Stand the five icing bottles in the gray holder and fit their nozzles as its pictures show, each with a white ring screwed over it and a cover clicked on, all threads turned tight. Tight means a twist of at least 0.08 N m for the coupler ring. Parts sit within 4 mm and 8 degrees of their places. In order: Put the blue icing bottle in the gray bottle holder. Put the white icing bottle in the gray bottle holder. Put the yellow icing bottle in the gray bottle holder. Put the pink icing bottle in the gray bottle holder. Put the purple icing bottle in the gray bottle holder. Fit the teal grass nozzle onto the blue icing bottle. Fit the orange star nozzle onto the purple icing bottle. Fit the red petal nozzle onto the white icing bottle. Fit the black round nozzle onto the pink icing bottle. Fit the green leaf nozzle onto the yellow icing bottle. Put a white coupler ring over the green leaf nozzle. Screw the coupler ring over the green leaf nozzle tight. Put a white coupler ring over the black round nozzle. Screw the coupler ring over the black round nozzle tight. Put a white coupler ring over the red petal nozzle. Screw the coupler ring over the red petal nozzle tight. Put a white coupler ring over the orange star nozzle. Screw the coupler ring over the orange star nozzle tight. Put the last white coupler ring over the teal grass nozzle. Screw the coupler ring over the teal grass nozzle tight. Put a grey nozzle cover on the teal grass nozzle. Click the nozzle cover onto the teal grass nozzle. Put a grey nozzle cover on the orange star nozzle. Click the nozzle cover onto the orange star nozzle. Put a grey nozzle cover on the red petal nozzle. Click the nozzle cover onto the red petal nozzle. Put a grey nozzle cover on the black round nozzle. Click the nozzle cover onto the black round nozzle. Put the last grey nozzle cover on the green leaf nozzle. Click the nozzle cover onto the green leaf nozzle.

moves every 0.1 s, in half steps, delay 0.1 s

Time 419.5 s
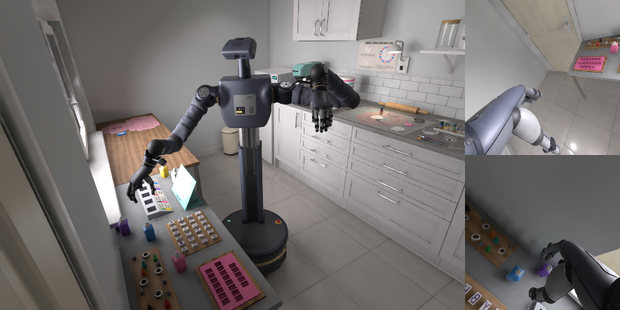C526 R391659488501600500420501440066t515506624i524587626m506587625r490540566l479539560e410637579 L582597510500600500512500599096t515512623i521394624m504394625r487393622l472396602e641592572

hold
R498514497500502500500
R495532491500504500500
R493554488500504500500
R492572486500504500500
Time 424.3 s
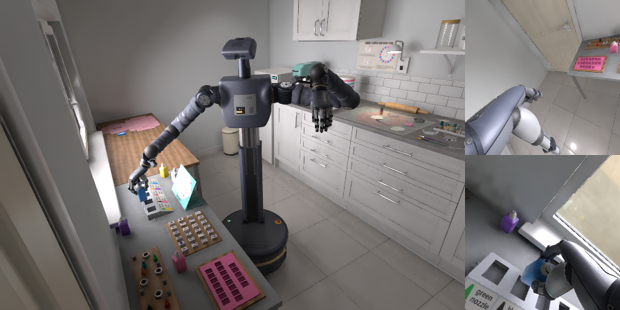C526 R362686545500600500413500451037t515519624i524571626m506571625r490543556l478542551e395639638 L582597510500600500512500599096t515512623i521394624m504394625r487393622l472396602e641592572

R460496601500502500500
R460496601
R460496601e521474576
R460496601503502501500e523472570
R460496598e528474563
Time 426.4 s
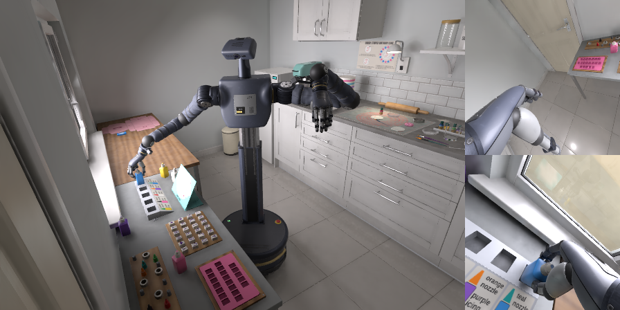C526 R341694597500600500412500452037t515519624i524571626m506571625r490543555l478542551e410632673 L582597510500600500512500599096t515512623i521394624m504394625r487393622l472396602e641592572

R500524500
R500522500
R501516502
R503508501
hold
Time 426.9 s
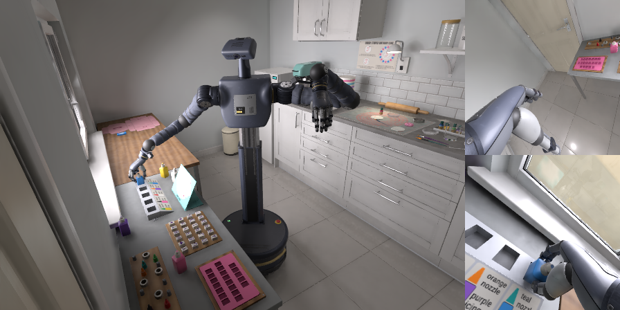C526 R341700597500600500412500452037t515519624i524571626m506571625r490543555l478542551e411635671 L582597510500600500512500599096t515512623i521394624m504394625r487393622l472396602e641592572

hold
hold
Rt500511498i499494498m500494498
R498500501500502500500t500504500i500498500m500498500
Rt500499500i500501500m500501500
R500496500500498500500t500498500i500502500m500502500
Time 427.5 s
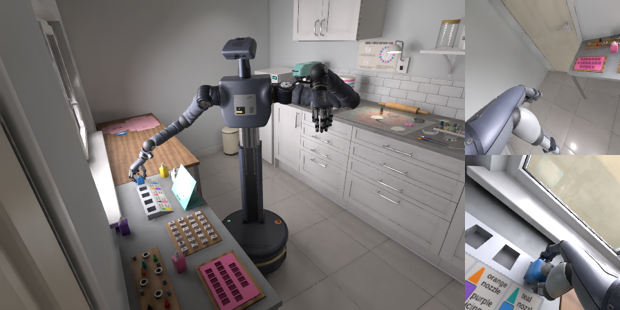C526 R341700597500600500412500453037t515519624i524571625m506571625r490543555l478542551e411635671 L582597510500600500512500599096t515512623i521394624m504394625r487393622l472396602e641592572

R500480500500494500500t500497500i500504500m500503500
R500460500500492500500t500496500i500504500m500504500
R500438500500490500500t500489500i500513500m500513500r500498504l500499504
R503422501500488500500i500513500m500513500l500499503e491468519
R520428502500488500500t500493500r500498507l501498506e513494518
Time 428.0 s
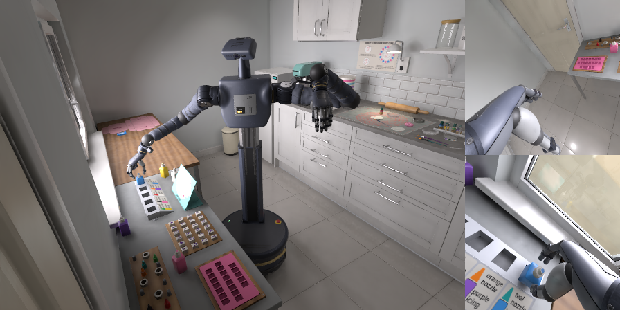C526 R341689597500600500415500447056t515510625i524581626m506581626r490542557l478541552e409630674 L582597510500600500512500599096t515512623i521394624m504394625r487393622l472396602e641592572

R542448508500488500500l500499503e538518517
R569470515500486500500r500500503e563532523
R593486519500486500500r500500502l500500502e580532529
R604498522500486500500r500500502e593530528
R607502523500486500500e598522528
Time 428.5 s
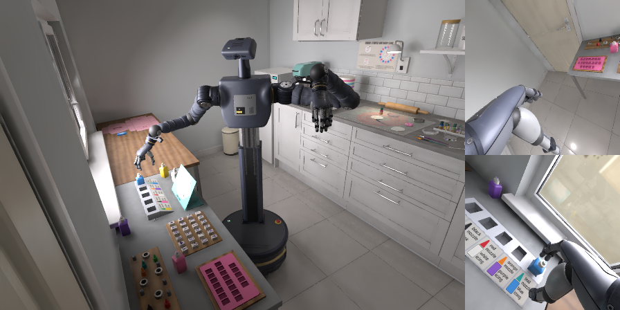C526 R359679601499600500423499437067t515506625i524588626m506587626r490541563l478540557e422634681 L582597510500600500512500599096t515512623i521394624m504394625r487393622l472396602e641592572

R608504522501486497500r500500502l501500502e601516526
R607504523501486497500e600504524
R601508522500488500500r500499501e597494522
R590512519500488500500e585486522
R561518513501490497500e559486517
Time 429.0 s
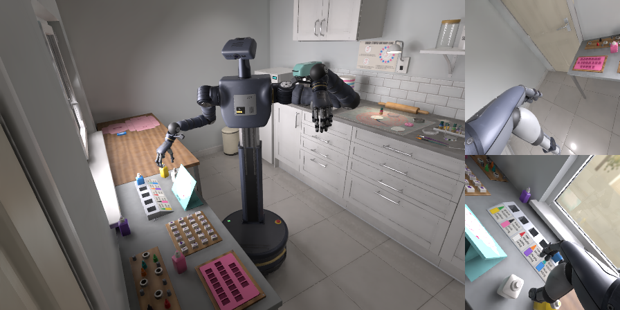C526 R388680607499600500431499427067t515506625i524588626m506587626r490540566l479539559e450637688 L582597510500600500512500599096t515512623i521394624m504394625r487393622l472396602e641592572

R535522507501492497500
R514516504
hold
hold
hold
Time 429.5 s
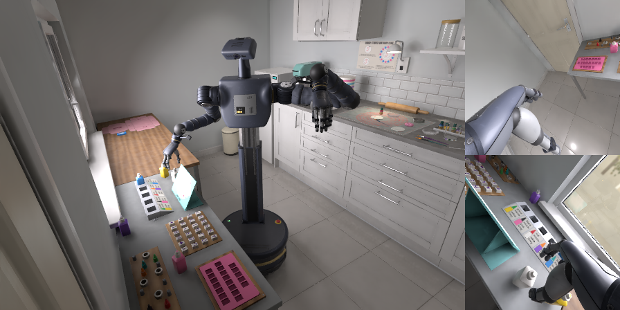C526 R395684608500600500435500424067t515506625i524588626m506587626r490540566l479539559e459635690 L582597510500600500512500599096t515512623i521394624m504394625r487393622l472396602e641592572

R500522500500502500500t500503500i500497500m500496500
R500546500500504500500t500504500i500496500m500495500
R497554499500506500500t500504500i500496500m500495500
R497552499500506500500t500504500i500496500m500495500e509514488
R500546500498506501500t500504500i500496500m500495500e497502499
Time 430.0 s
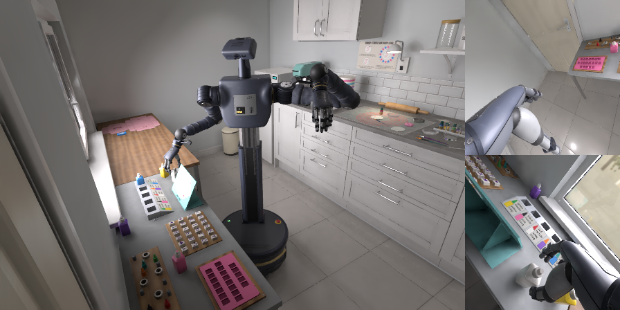C526 R394693608500600500432500426059t515509625i524584626m506582626r490540566l479539559e462638687 L582597510500600500512500599096t515512623i521394624m504394625r487393622l472396602e641592572

R500538500t500504500i500495500m500494500
R498528501t500504500i500495500m500494500
R500518500t500504500i500495500m500494500
Rt500504500i500495500m500494500
Rt500504500i500494500m500494500
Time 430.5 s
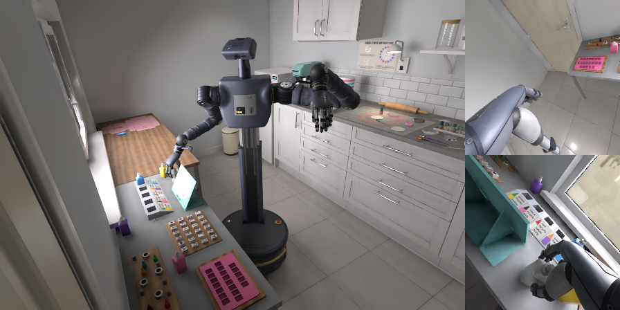C526 R394701608500600499431500428045t515515625i524577626m506574626r490540566l479539559e462639686 L582597510500600500511500599096t515512623i521394624m504394625r487393622l472396602e641592572

Rt500504500i500494500m500494500
Rt500500499i500494500m500499500
Ri500494500m500500499
R498498501t500503500i500498500m500497499
R500484500t500511499i499497499m500494498r500500499l500500499
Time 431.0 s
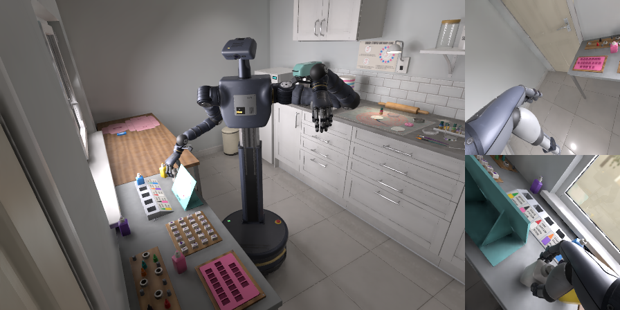C526 R394701608500600500431500428040t515515624i524569626m506570626r490540566l479539559e462639686 L582597510500600500512500599096t515512623i521394624m504394625r487393622l472396602e641592572

R499468498t501517498i499496498m500492498r500500497l500500497
R492456491500504500500t501517497i499494498m500492497
R483448480500508500500t501517497i499493498m499491497r500500497
R468456458500510500500t501516497r500500497l501501498
R453470437502512499500l501501498
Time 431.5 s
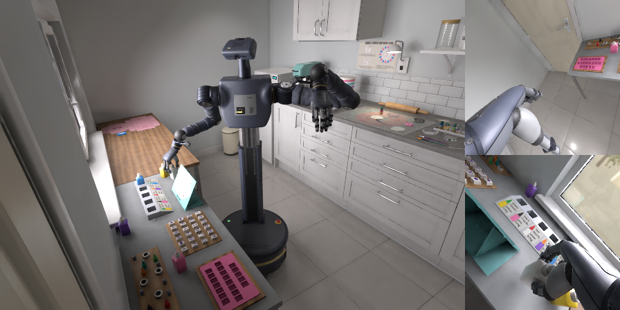C526 R392691605500600500428500431037t515518624i523570625m506569625r491540563l479539557e459640686 L582597510500600500512500599096t515512623i521394624m504394625r487393622l472396602e641592572

R444480424502514499500r500500497l501501498e407542446
R439486420500514500500r500500497l500500498e403532441
R437490421500512500500
R440488422500512500500m500491497r499501497l500500498
R442486421498514501500
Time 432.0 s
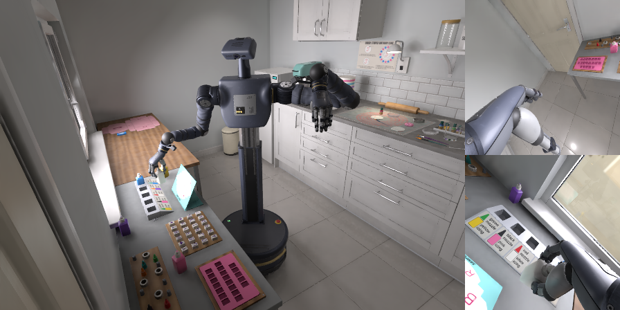C526 R376687584501600500420501440036t515518624i523570625m506569625r491540559l479540553e437651669 L581597510500600500512500599096t515512623i521394624m504394625r487393622l472396602e641592572

R442488421499514503500
R446494428501514502500r500501499l500501499
R453500440500512500500
R468508458500510500500
R483514475498508501500t500515497r500502499
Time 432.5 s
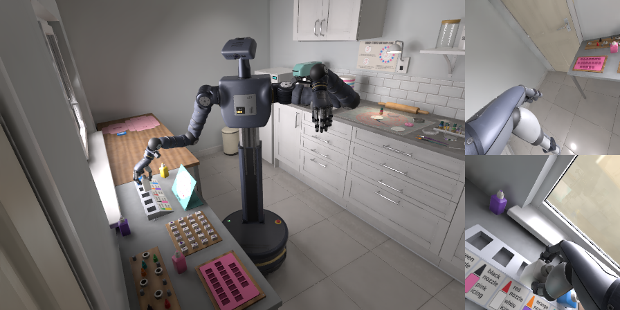C526 R361686565501600500413501451036t515518624i523570625m506569625r490541557l478542552e422657646 L582597509500600500512500599096t515512623i521394624m504394625r487393622l472396602e641592572

R494510490498504501500
R499502498
hold
hold
R498510501
R497522502
